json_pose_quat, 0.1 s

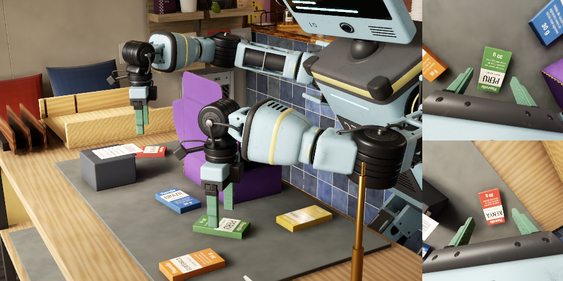R 628 -362 98, 0 -1 -100, -39 -92 1, 82. L 601 182 50, 0 0 -100, -67 -75 0, 82. Base. Camera 1011 1238 580, -33 -89 -31, -93 35 -2
{"right": {"position": [0.628, -0.362, 0.098], "rotation": [0.003, 0.980, -0.197, 0.002], "gripper": 0.082}, "left": {"position": [0.601, 0.182, 0.050], "rotation": [0.001, 0.934, -0.357, 0.002], "gripper": 0.082}, "base": [0.000, 0.000, 0.000]}

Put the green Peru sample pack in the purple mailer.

{"left": {"position": [0.600, 0.182, 0.026]}}
